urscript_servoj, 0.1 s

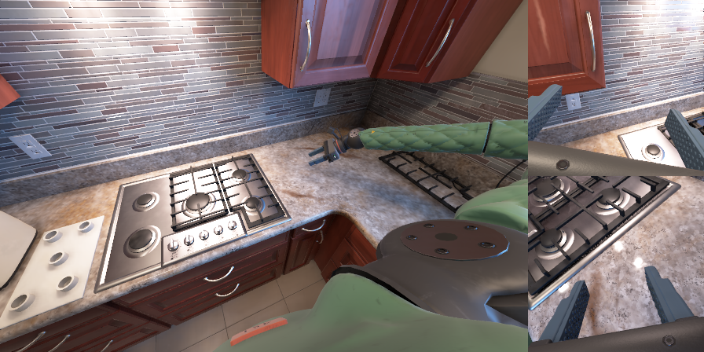R joints 46 96 -70 112 -40 32 -73, 616 -548 182, 48 62 -62, 79 -62 0, 60. L joints -8 56 52 129 -88 56 -21, 561 573 579, 91 -40 -7, -41 -88 -26, 110. Torso joints 856. Base. Head -27 44. Camera 130 -38 703, 64 -33 -69, -46 -89 0
servoj([0.8025, 1.6730, -1.2157, 1.9558, -0.6965, 0.5657, -1.2753]) # right
rq_move(116) # right
servoj([-0.1435, 0.9715, 0.9087, 2.2430, -1.5401, 0.9755, -0.3712]) # left
rq_move(0) # left
set_torso([0.856])
set_base([0.000, 0.000, 0.0000])
set_head([-0.4796, 0.7597])

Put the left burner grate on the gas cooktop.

servoj([0.7968, 1.6895, -1.2307, 1.8788, -0.6257, 0.5739, -1.3333]) # right
rq_move(183) # right
servoj([-0.1437, 0.9705, 0.9109, 2.2441, -1.5395, 0.9769, -0.3712]) # left
set_base([0.000, 0.000, -0.0004])
